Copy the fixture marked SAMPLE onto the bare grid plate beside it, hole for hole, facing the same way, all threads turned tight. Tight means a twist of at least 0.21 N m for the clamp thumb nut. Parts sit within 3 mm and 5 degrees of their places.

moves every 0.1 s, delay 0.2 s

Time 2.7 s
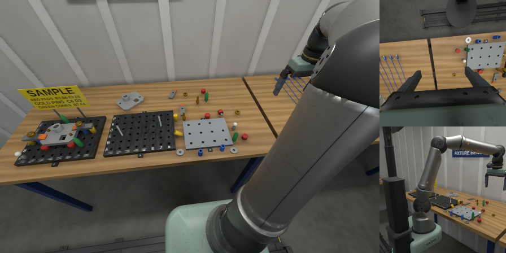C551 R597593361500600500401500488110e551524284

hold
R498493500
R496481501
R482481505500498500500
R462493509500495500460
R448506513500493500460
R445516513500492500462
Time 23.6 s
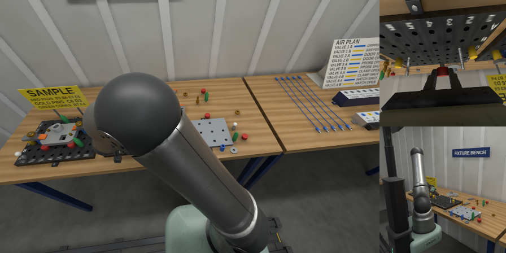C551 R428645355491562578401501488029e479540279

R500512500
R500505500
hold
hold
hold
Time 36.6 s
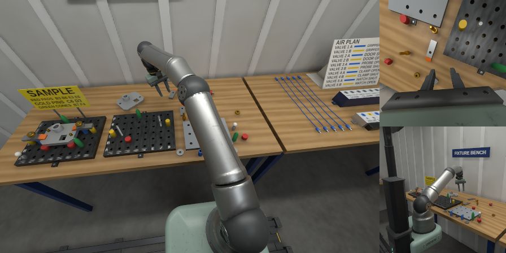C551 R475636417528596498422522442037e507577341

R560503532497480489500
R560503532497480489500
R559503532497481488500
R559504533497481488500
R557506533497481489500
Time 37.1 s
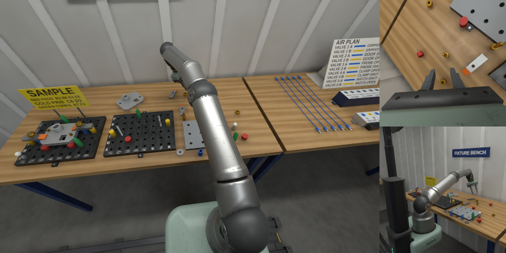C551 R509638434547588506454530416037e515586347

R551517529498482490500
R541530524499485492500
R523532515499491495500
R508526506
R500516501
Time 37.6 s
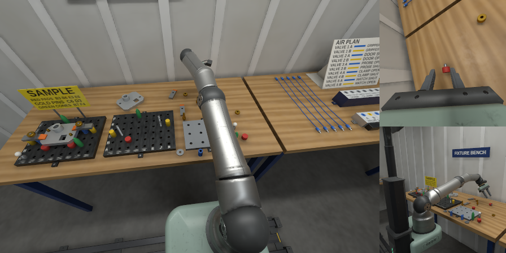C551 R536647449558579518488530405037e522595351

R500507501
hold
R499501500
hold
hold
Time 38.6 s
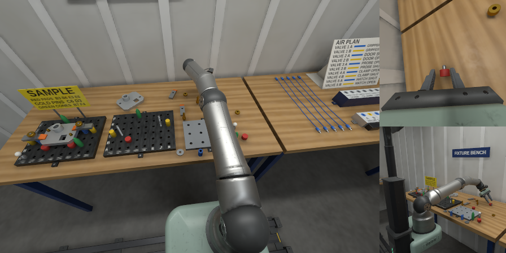C551 R537657449559579519490530405037e523596351

R501512503
R500508502
R500503501500500500463
R500500501
hold
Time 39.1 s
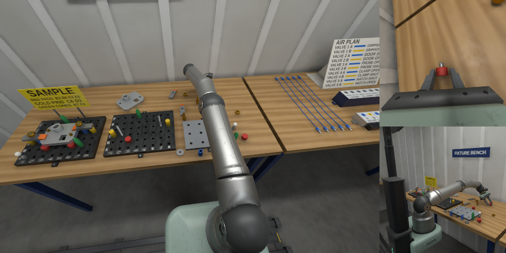C551 R537663450558579519489530405029e522602352

hold
R500498500
R499488500
R498474498501500500500
R492461490502501502500e508456492
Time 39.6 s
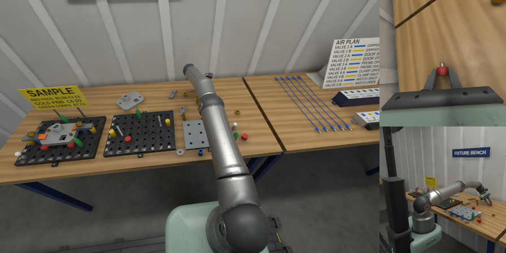C551 R536663450558579519489530405029e522601352

R484455481504504505500e512441485
R475466471508507511500e513433478
R469482465511510516500e514434472
R464491459512511519500e513440469
R460495455513512520500e510446466
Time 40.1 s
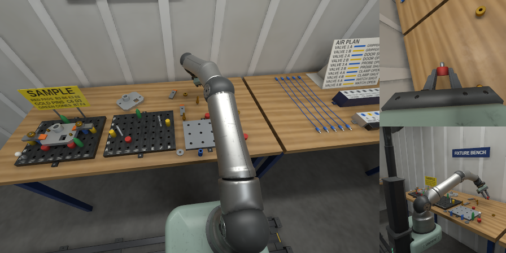C551 R528644440550584523479538410029e528569342

R458496452513512520500
R459497452513512519500
R458497453513512519500
R458496454513512520500
R459495454513511520500
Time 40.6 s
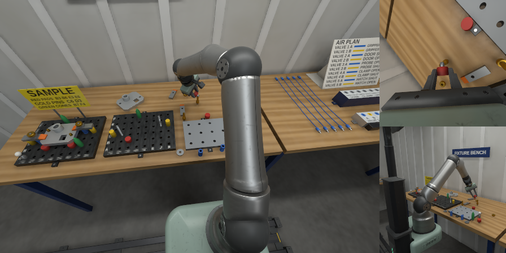C551 R505642415525589538445545430029e529543321

R459495454513511519500
R462496456512511518500
R467496462510510516500
R470496465510509515500
R470496466510509514500e487492475
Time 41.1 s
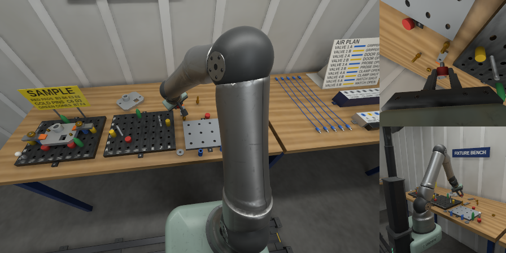C551 R484639390503582557418535455029e518530299

R470495466510509514500
R471496466510510515500
R467500462512511518500e490500494
R467505462513511519500e485506505
R472521468511509515500e474516518
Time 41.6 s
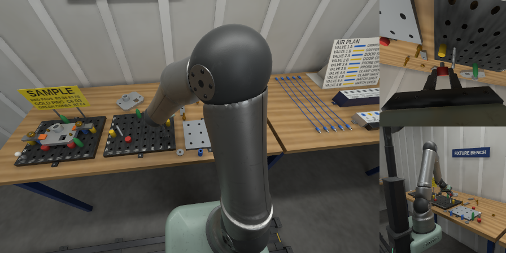C551 R467637371494569573404517476029e512527290

R479536475507506509500
R487536486503503505500
R496526495
R500515499
R500507500
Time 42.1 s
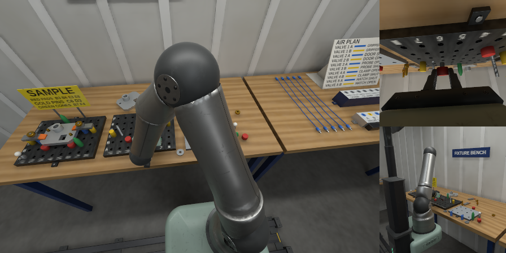C551 R455651357490556582401500489029e498537301

hold
hold
hold
R501504500501500500500
R501508499502500500500
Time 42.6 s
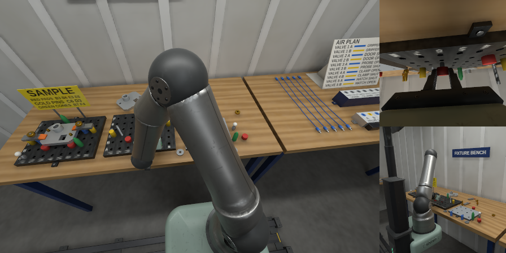C551 R455654357490556582401499489029e497539302

R500512499502500500500
R500512499
R500508499
hold
hold
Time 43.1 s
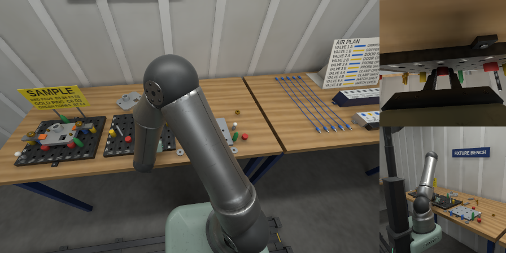C551 R455659357490554584401500489029e493543305

R501502499499500500510
R501502499499500500508
hold
hold
R500493501
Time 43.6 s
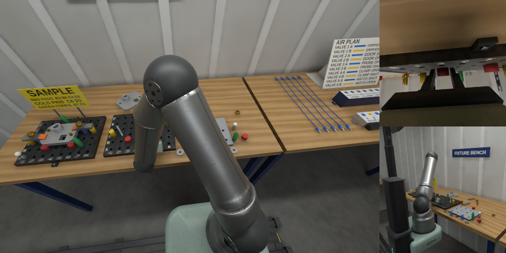C551 R455659357490554583401499489037e493543305

R501483501
R510473505497500500500
R522466512492500499500
R535470520487500498511
R544484524482500497500
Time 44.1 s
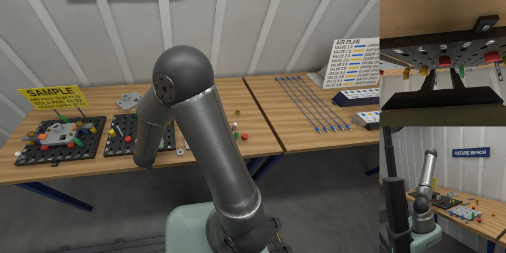C551 R460648359491559580401500489037e505533298

R544495524481500497500
R535498520485500498500
R529499516488500499500
R528500515489500499500
R528499515489500498500e520501510
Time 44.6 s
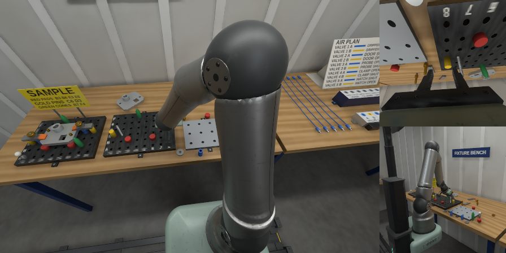C551 R481644371493580559401500489048e520526291

R528499515489500498500e528503516
R529500515488500499500e530504517
R531499516487499499500e529506518
R538499519485499498500
R544498522482499498500
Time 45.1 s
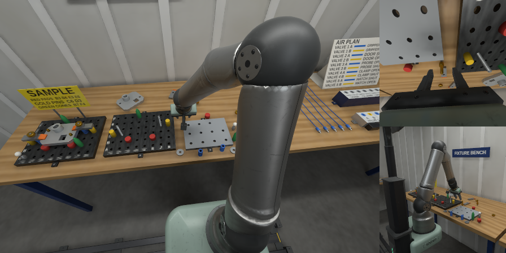C551 R498643380495591540401500489048e534528299

R548498525480500498500
R548502525480500498500
R542516522483499498500
R534528517487499498500
R519530509493500498500
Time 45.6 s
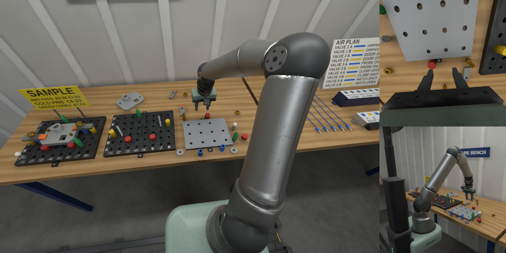C551 R524647393499600504401499488048e552540317

R506524503
R500513500
hold
R500500500
R500500500
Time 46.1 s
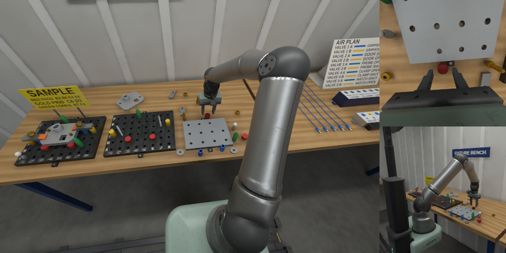C551 R527656395500600500401500488048e554547324

hold
hold
R500507500
R500514500500500501500
R500516500e505509507
R501513500
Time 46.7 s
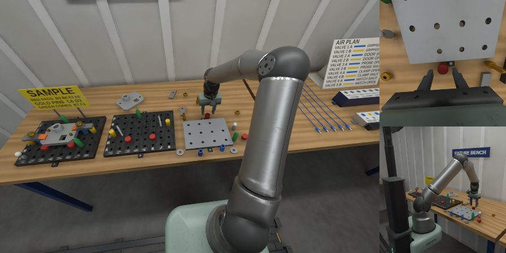C551 R527658395500600500401500488048e554549325

R500508500
R500503500500500500460
R500500500500500500460
R500500501500500500460
R500500500500500500490
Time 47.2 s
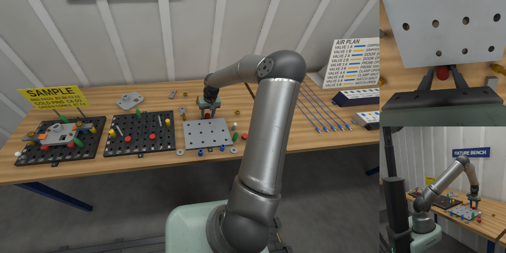C551 R528663395499600500401499488029e555551327

R500497500500500500490
R500486500500500500490
R497473500
R484460498
R469455496
